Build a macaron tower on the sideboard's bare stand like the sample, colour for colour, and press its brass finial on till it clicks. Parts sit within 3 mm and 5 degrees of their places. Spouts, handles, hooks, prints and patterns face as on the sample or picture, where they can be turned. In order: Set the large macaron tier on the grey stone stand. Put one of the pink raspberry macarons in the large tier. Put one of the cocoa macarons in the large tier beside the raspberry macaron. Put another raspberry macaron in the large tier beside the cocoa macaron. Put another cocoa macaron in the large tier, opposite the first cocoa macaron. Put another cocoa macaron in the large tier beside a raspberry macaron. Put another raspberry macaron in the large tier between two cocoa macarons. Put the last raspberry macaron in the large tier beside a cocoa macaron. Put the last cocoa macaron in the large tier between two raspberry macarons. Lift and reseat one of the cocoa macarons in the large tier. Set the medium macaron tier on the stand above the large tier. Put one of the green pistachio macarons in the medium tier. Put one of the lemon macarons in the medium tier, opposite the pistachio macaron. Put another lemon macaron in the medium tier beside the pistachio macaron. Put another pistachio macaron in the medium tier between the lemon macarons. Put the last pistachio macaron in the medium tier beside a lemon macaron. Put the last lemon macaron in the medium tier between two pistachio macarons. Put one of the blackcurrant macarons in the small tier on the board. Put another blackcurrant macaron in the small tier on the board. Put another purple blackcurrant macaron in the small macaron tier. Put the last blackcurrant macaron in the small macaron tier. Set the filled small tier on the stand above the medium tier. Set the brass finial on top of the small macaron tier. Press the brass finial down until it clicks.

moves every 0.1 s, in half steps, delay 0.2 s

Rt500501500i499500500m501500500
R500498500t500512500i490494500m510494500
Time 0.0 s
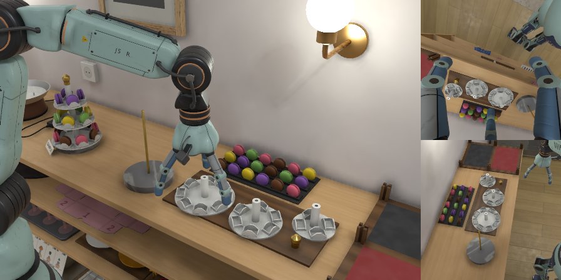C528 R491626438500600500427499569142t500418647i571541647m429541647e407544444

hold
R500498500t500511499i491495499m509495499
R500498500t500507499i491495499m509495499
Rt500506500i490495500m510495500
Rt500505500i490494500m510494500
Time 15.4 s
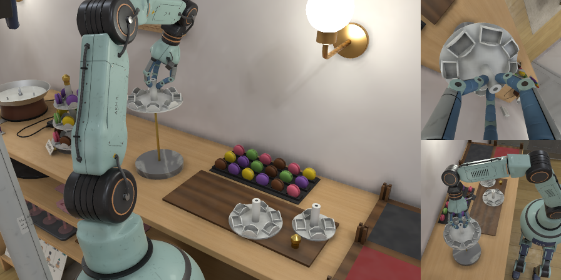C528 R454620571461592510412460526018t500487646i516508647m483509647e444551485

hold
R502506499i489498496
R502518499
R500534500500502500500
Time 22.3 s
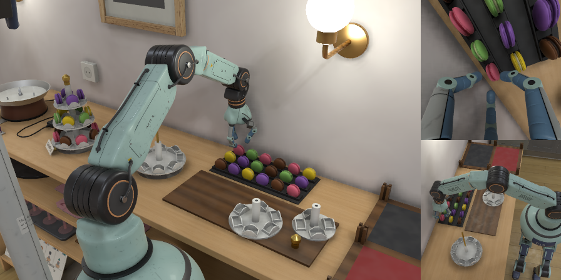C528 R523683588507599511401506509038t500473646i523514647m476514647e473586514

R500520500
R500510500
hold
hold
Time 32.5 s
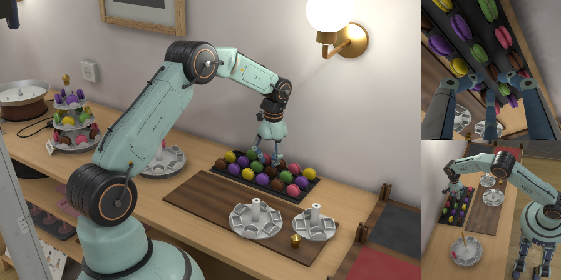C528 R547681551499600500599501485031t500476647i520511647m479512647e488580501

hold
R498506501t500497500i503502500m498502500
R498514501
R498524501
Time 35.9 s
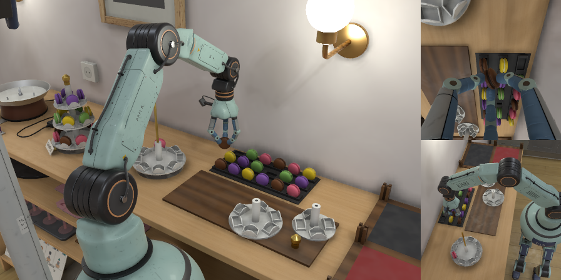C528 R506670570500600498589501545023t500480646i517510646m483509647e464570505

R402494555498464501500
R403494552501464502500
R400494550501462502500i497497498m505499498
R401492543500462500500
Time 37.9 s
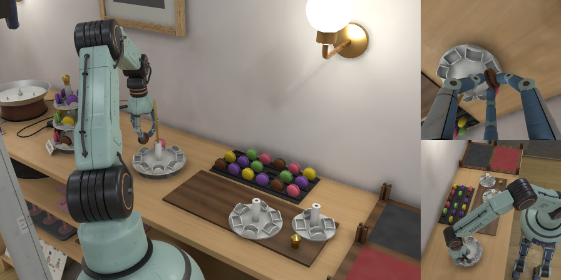C528 R439674583502600497517502598023t500480646i517510647m483510647e431569509

R498534501500502500500
R500526500
R500514500i496497498m504498498
hold
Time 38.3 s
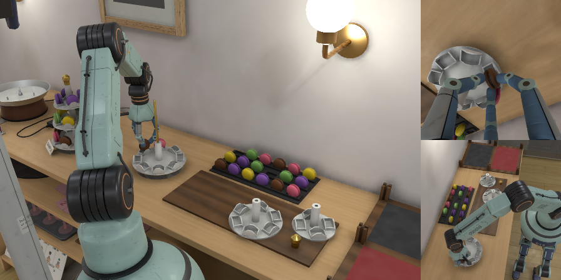C528 R439681583502600497519502598023t500480646i517510647m483510647e432572512

hold
Rt500502500i497498499m503499499
Rt500501500i499500500m501500500
Rt500499500i501501500m499501500
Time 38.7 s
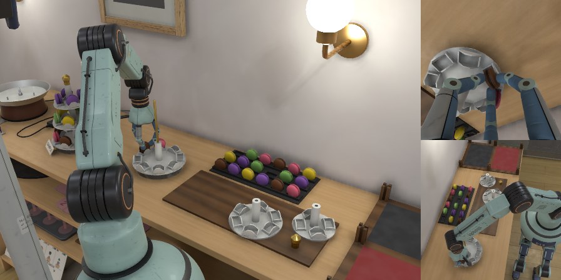C528 R439683583502600498519502598023t500480646i517509647m484510646e432572512

Rt500497500i503502500m497502500
hold
Rm497501500
hold
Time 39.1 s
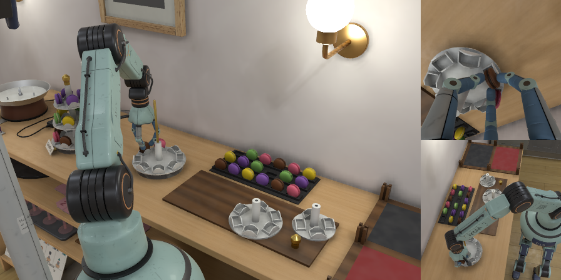C528 R439683583502600498519502598026t500479647i518510647m482511647e432572512

hold
R500498500
R500486500
R503474501
R510470507502502499500
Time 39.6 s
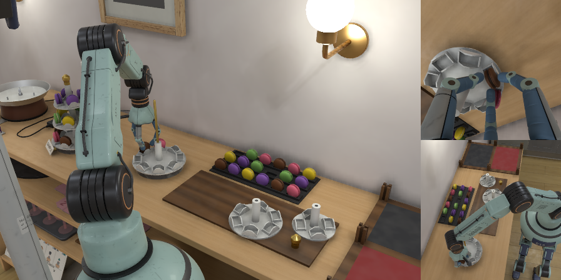C528 R439682583502600498519502598031t500477647i520512647m480512647e432572512

R520474515502504499500
R544478530503508501500
R570482543504510500500
R592490540504510498500
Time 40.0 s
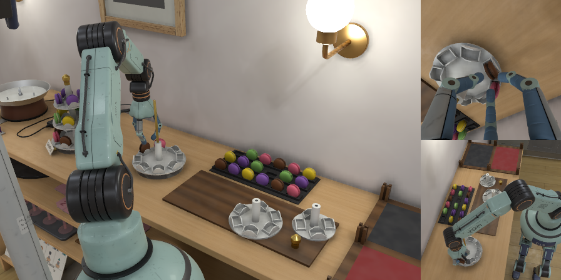C528 R441677585502600499520501598031t500477647i520512647m479512647e433571511

R605498527504512498500
R609504508504512500500
R610506490506512499500
R608506477505512498500
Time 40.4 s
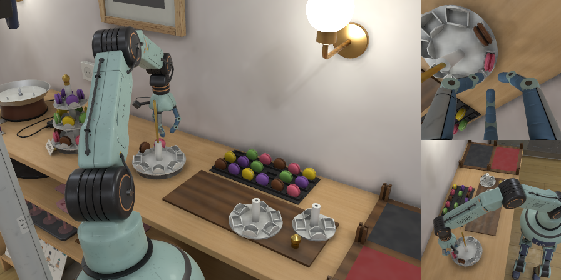C528 R459674593502600501528499596031t500477647i520512647m479512647e442575515

R608506471504512498500
R606508468504512498500
R605510466505512498500
R603510465505512498500
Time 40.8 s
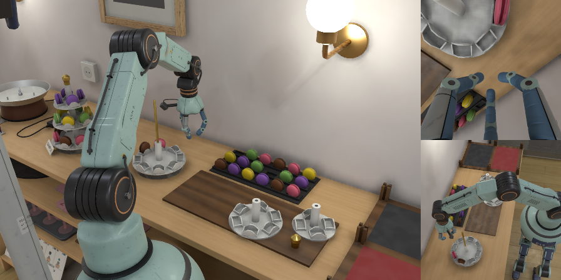C528 R483676589502600504537495593031t500477647i520512647m479512647e453576514

R604510464503512497500
R608510467503512497500
R608510467504512498500
R606510468504512498500
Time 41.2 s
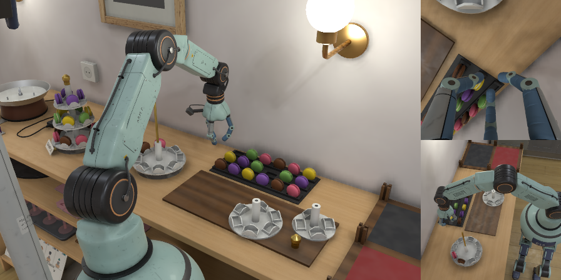C528 R506678582504600507545492589031t500477647i520512647m479512647e464576511

R607510469503512497500
R600508474503510497500
R589508478504508498500
R565506484504508498500
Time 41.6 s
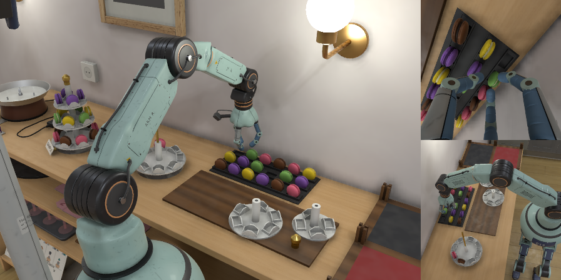C528 R530680575506599509553489584031t500477647i520512647m479512647e476580509

R540502491
R518500496501502497500
hold
hold
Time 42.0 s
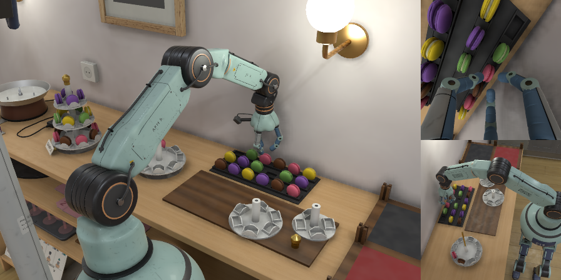C528 R545681572507599511557487581031t500477647i520512647m479512647e485585507

R498506501t500497500i503502500m497502500
R500516500
R500526500
R500530500
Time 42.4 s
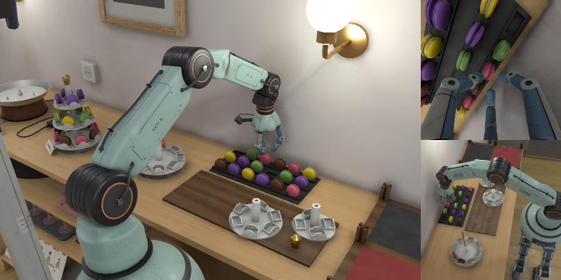C528 R545682572508599511557486581033t500475647i521512647m478512647e485586507

R498526501
R498518501
R500510500
hold
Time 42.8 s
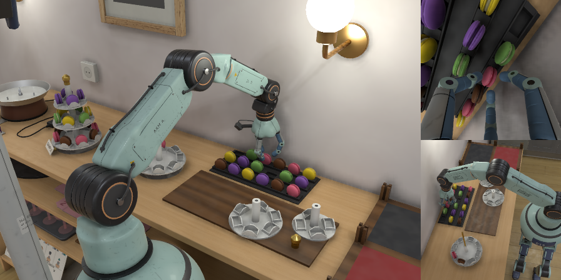C528 R545688572508599511557486581037t500474647i523513647m477513647e486588508

hold
hold
Rt500506500i495497500m505497500
hold
Rt500506500i495497500
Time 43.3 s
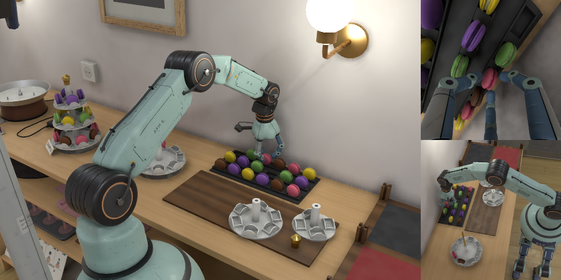C528 R545689572508599511557486581037t500474647i523513647m477513647e486588508

Rt500506500i495497500m505497500
Rt500506500i495497500m505497500
Rt500501500i497498500m501500500
Rt500504497i495497497m505497497
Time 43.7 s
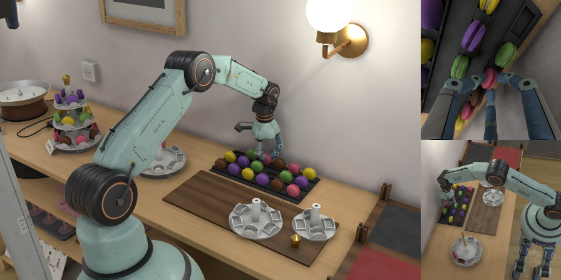C528 R545688572508599511557486581024t500481648i518510648m482510647e486588508

Rt500504497
R500494500
R500480500
R492466497500504500500
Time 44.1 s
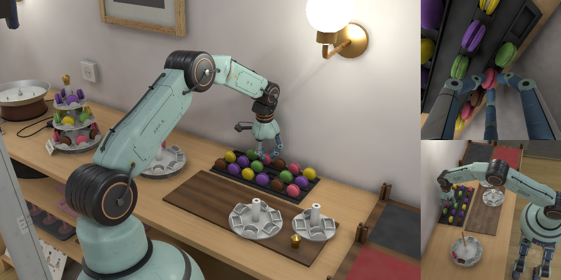C528 R545688572508599511557486581023t500482647i517510647m483510647e486588508

R481454491500508500500
R457450482500512500500
R429454473500516500500
R406464468498518501500
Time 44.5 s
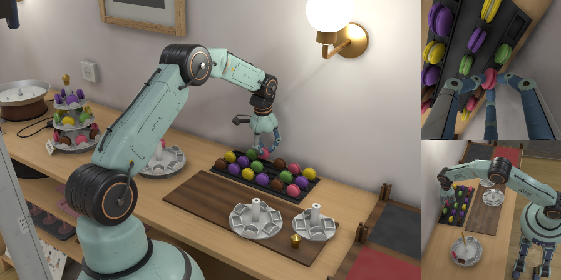C528 R542680570508599511561486578023t500482647i517510647m483510646e483583507

R397476465498518501500
R396486468498518501500
R395492471499518503500
R393496472499518503500
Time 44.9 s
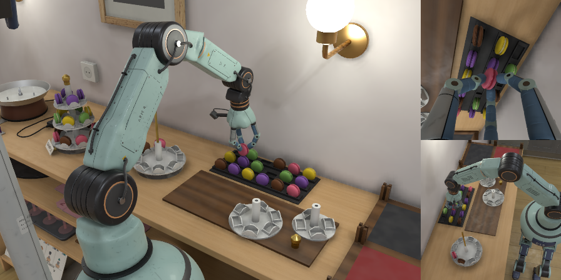C528 R522674563510599510570486570023t500482647i517510647m483510646e470568501

R395498471498518501500
R393500472498518501500
R392500474499518503500
R392498479499520503500
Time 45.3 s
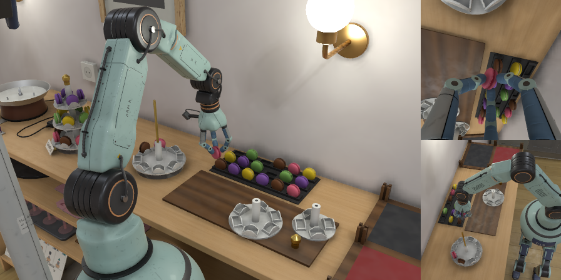C528 R499673556511599508579486559023t500482647i517510647m483510646e455559495

R391496483499520503500
R389496487499520503500
R390498490499520503500
R391498497499520503500
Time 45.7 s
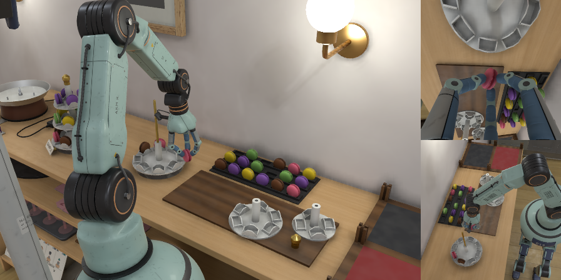C528 R475672552511599506587487547023t500482647i517510647m483510646e442553489

R392496503499522503500i497496498m503497498
R395498519499526503500
R403502544501528502500
R424504565501528502500
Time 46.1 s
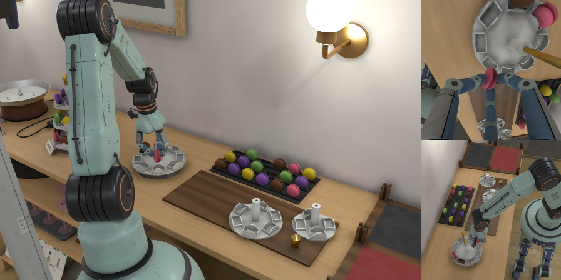C528 R448671552512599503595488529023t500481647i517509646m483510646e431552486

R447506577499526503500
R467506572499520503500
R483504549501512502500
R490502526503506501500
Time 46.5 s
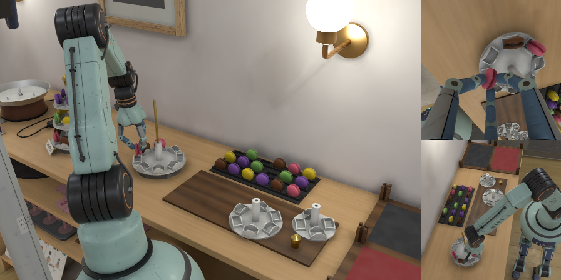C528 R436673565512599501598488513023t500481647i517509646m483510646e427557493

hold
hold
hold
hold
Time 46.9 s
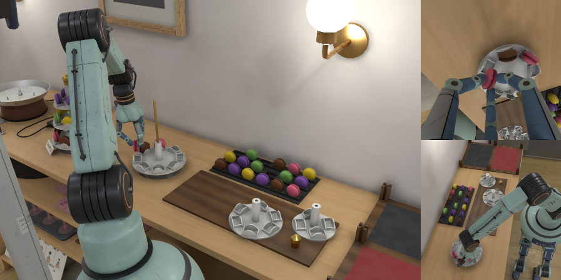C528 R434673570511599501599488509023t500481647i517509646m483510646e426560498

hold
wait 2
R501510502499502498500
R501520502i496498499m502496499
R501530502501502497500
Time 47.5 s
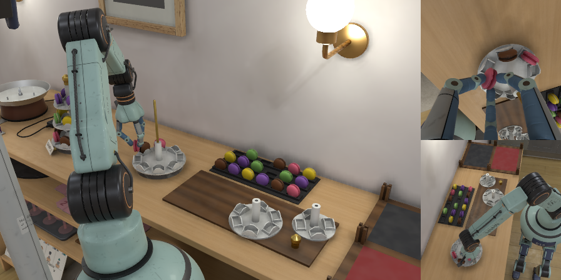C528 R434673570512599501599488508023t500481647i517509646m483510646e426560498

R500536500501502497500
R500534500
R500526500
R500514500
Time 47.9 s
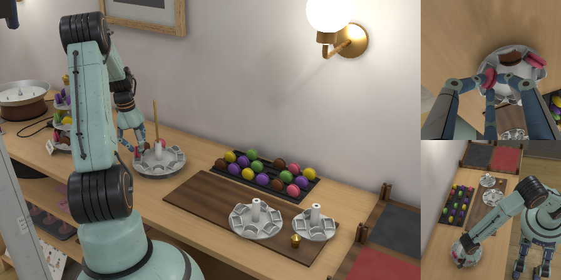C528 R434680570513599500599487507023t500481647i516510647m482509646e426563501

Ri497496498m504498498
hold
hold
Rt500502499i499498499m502499499
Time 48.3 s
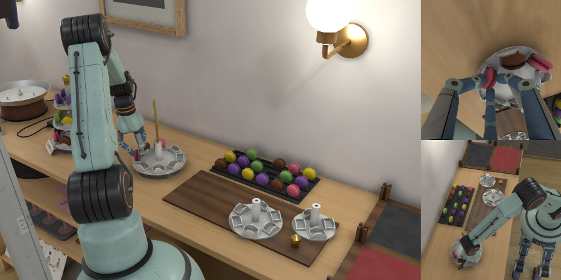C528 R434683570513599501599487507023t500481647i516510647m482509646e426564503

Rt500501500i500501500m499500500
Rt500498500i502502500m497501500
Rt500496500i503502500m496501500
Rm497501500
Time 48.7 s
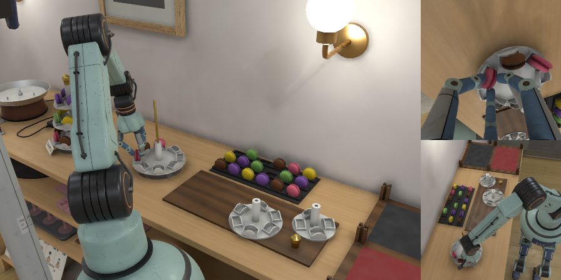C528 R434682570513599501599487507024t500481647i517510647m481510646e426564503

Rt500497500m499500500
Rm501500500
Rm501501500
R500492500
R500482500
R502476495500498500500
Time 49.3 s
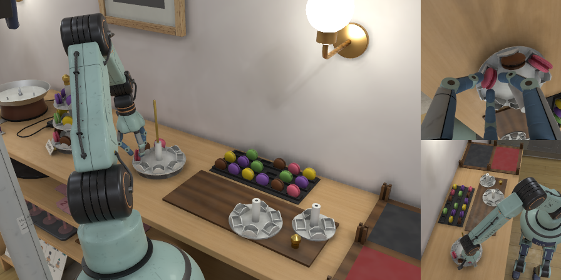C528 R434682570513599501599487507031t500476647i520512647m479511646e426564503

R505476487500494500500
R512482468499490503500
R523492444499486503500
R541496426499480503500
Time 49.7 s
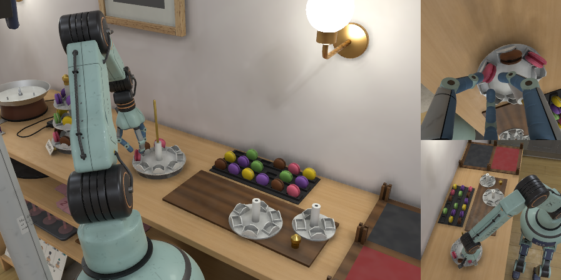C528 R435678569513599501599487509031t500476647i520512647m480512646e426562500

R559498423499478503500
R576498431499476503500
R591500444499476503500
R598500460496476502500
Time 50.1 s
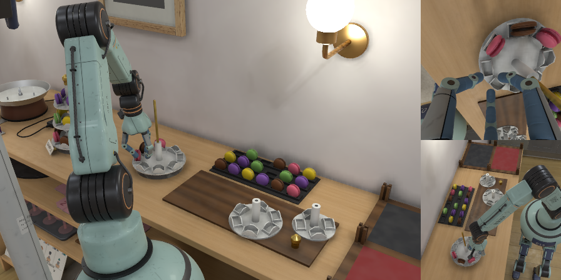C528 R443677555511599503597489522031t500476647i520512647m480512646e429555490

R604500473496476502500
R606500483498478501500
R607500485498478501500
R608502486498478501500
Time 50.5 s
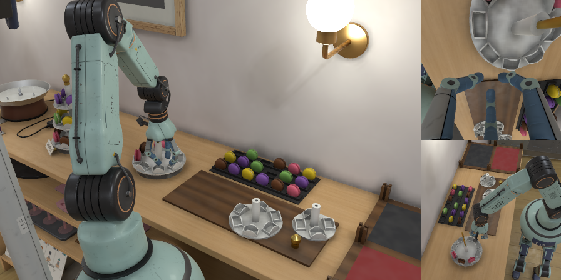C528 R464677546507600503592492540031t500476647i520512647m480512646e438552487

R606504487498480501500
R605504485498478501500
R606504483498478501500
R605504481498478501500
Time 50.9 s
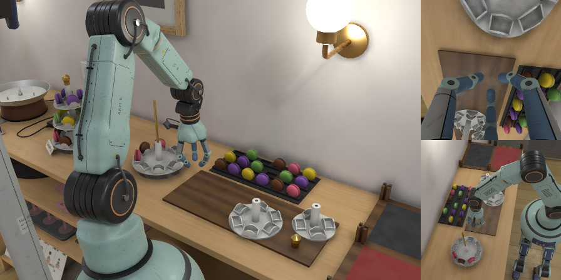C528 R487677543505600503584494553031t500476647i520512647m480512646e449554489

R607504480498478501500
R605504481496478502500
R604504482496478502500
R605506481498478501500
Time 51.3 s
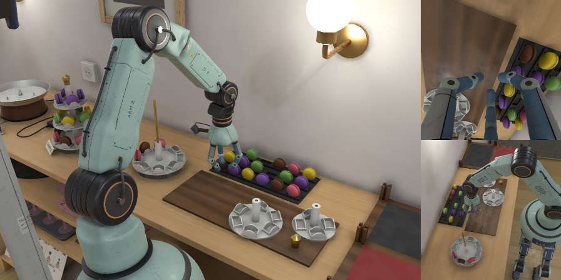C528 R511678539502600503574496567031t500476647i520512647m480512646e462558491

R606508483497480499500
R602510483497480499500
R594510484498482501500
R573508487498486501500
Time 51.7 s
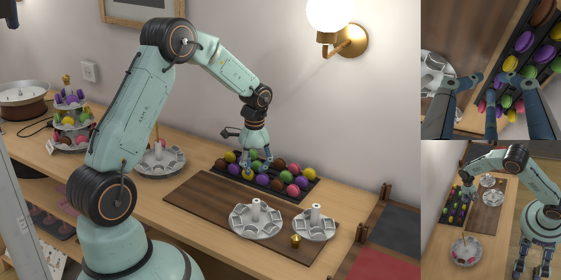C528 R533679535500600501562499578031t500476647i520512647m480512646e477565492

R547506492499490498500
R524504496499494498500
hold
hold
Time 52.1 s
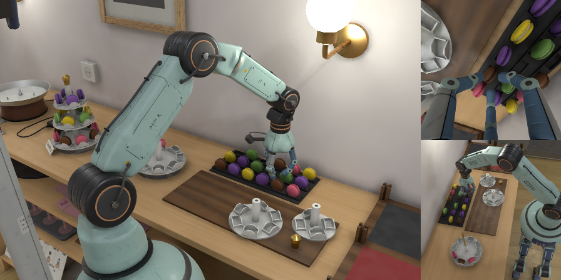C528 R550681532499600500553500585031t500476647i520512647m480512646e488572492

R500500500
hold
R500504500500502500500t500497500i503501500m497501501
R500510500500506500500
R501518502500508500500m498501500
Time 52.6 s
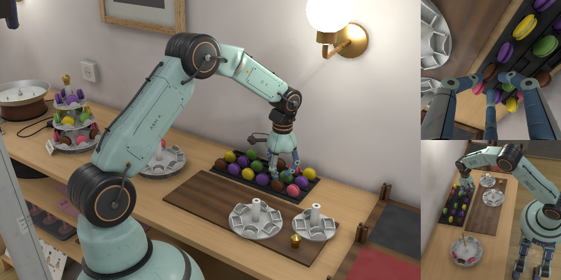C528 R551681532500600500552500585031t500476647i520512647m480512646e489573492

R501528502500506500500
R500532500
R500524500
R500514500
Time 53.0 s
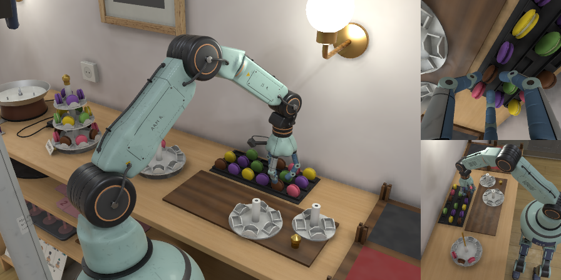C528 R551686532499600500556501583036t500473647i523513647m477513647e491575493

hold
hold
hold
Rt500506500i495497500m504498500
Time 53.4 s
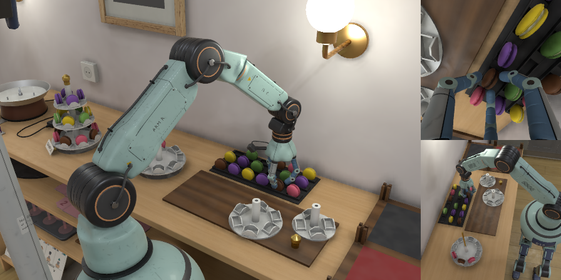C528 R551689532500600500556500583037t500473647i523513647m477513646e491576494

hold
Rt500506500i495497500m504498500
Rt500506500i495497500m504498500
Rt500506499i497499499m504498500
Rt500501499i499500499m504498500
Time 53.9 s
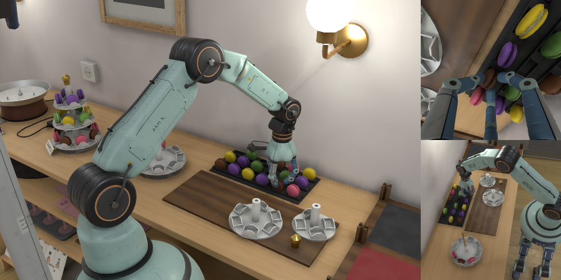C528 R551689532500600500556500583026t500480647i519511647m481511646e491576494

Rt500503499i496497498m502499499
Rt500505498i493495497m504497498
R500494500
R500480500i494496498
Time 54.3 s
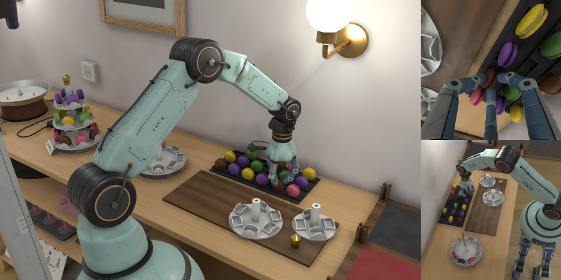C528 R551689532500600500556500583023t500481647i518510647m483510647e491576494

R493466499500494500500
R481454497500482500500
R462454499502470499500
R442462502502464499500
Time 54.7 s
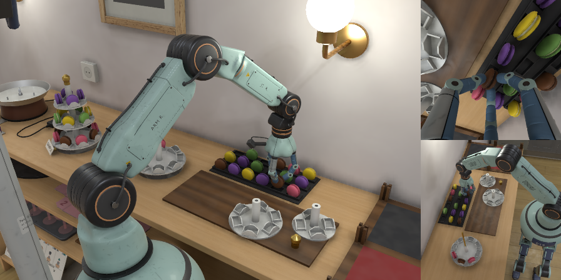C528 R550683532500600500553500585023t500482647i517510647m483510647e489574493

R426472511500462500500
R420482518498462501500
R418490524500462500500
R416494527501462502500
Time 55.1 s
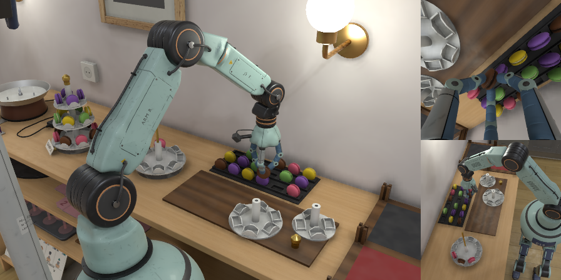C528 R537676533500600501529499596023t500482647i517510647m483510647e480565490

R416496529501462502500
R418496533500462500500
R418496533500462500500
R417496531501462502500
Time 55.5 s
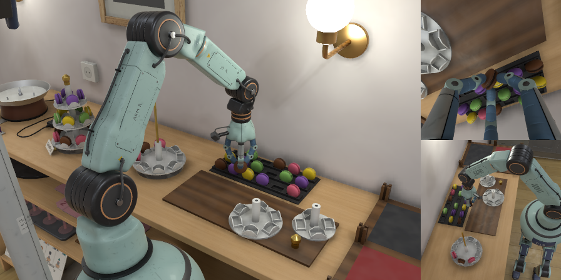C528 R519674539500600501500499600023t500482647i517510647m483510647e468560491

R420496532501462502500
R418498533501462502500
R419498534501462502500
R421496534501462502500
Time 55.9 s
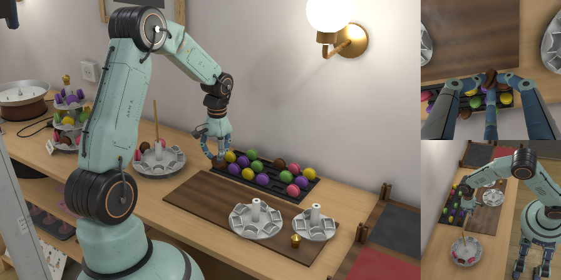C528 R501674546500600501471499596023t500482647i517510647m483510647e458557492

R420496532501462502500
R420498532501462502500
R420498532501462502500
R424498532501464502500i496495498m504497498
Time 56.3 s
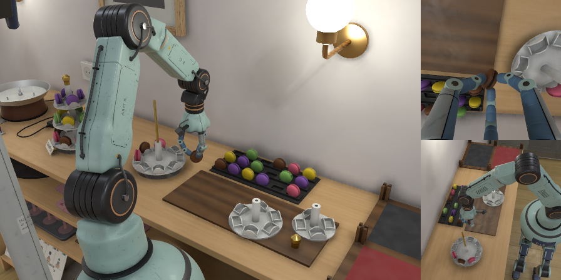C528 R483673553499600502445498584023t500482647i517510647m483510647e450556493

R435498527501468502500
R454500519501478502500
R474500512501488502500
R491500504
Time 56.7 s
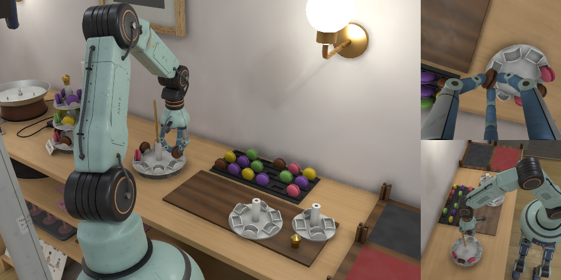C528 R468673559498600501426497567023t500481647i518510647m483510647e443557494

hold
hold
R502510499
R500522500
R500532500
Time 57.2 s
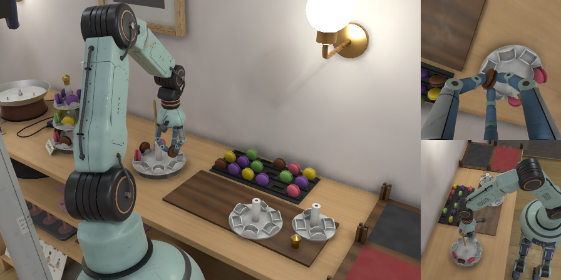C528 R465673560497600502424497565023t500481647i518510647m483510646e442557495

R499538498
R499534498i495497498m503496498
R500524500
R500512500
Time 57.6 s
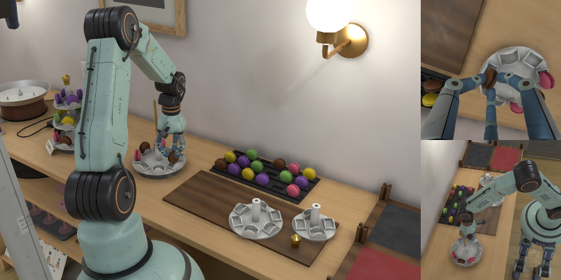C528 R465679560497600501424497565023t500481647i518510647m483510646e443559498

R500504500
hold
hold
Rt500502499i498498499m502498499
Rt500499500i499500500m501500500
